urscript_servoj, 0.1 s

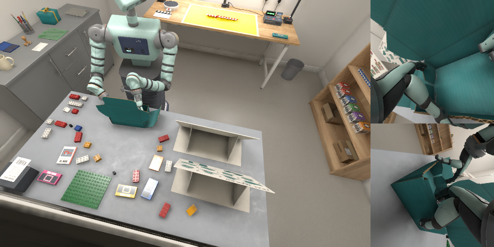R joints 28 15 -13 110 72 -92 -33, 501 -78 846, 46 6 -88, 7 99 10, 42, tips 13 11 104, 17 68 105, 3 64 105. L joints 35 2 -29 111 39 -149 116, 474 76 860, 2 1 -100, -89 -46 -3, 81, tips 13 31 89, 18 -110 90, 4 -111 91. Torso joints 220. Base. Camera 1166 348 1741, -57 3 -82, -5 100 7
servoj([0.4965, 0.2675, -0.2218, 1.9152, 1.2588, -1.6143, -0.5768]) # right
rq_move(122) # right
set_thumb([0.013, 0.011, 0.104]) # right
set_index([0.017, 0.068, 0.105]) # right
set_middle([0.003, 0.064, 0.105]) # right
servoj([0.6176, 0.0305, -0.5146, 1.9363, 0.6849, -2.6074, 2.0232]) # left
rq_move(0) # left
set_thumb([0.013, 0.031, 0.089]) # left
set_index([0.018, -0.110, 0.090]) # left
set_middle([0.004, -0.111, 0.091]) # left
set_torso([0.220])
set_base([0.000, 0.000, 0.0000])

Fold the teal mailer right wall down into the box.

servoj([0.4510, 0.2580, -0.2512, 1.9578, 1.1248, -1.5539, -0.6549]) # right
rq_move(154) # right
set_thumb([0.013, 0.018, 0.104]) # right
set_index([0.017, 0.062, 0.105]) # right
set_middle([0.003, 0.062, 0.104]) # right
servoj([0.6173, 0.0291, -0.5079, 1.9312, 0.6928, -2.6045, 2.0201]) # left
set_thumb([0.014, 0.030, 0.089]) # left
set_index([0.018, -0.110, 0.089]) # left
set_middle([0.004, -0.108, 0.093]) # left
set_base([0.000, 0.000, 0.0001])
